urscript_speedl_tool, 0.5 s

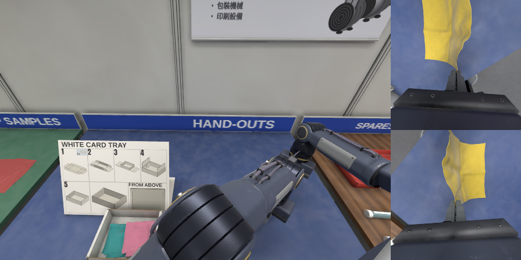R 346 587 435, -15 98 -15, -74 -1 67, 2. L 220 582 295, 0 100 0, 74 -1 -67, 1. Base. Camera 1511, 0 61 80, 100 0 0

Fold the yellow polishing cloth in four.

speedl(in_tool([-0.003, -0.028, 0.018, 0.00, 0.00, 0.00]), a=5) # right
rq_move(255) # right
speedl(in_tool([0.000, 0.027, 0.018, 0.00, 0.00, 0.00]), a=5) # left
rq_move(255) # left
set_base([0.000, 0.000, 0.000])
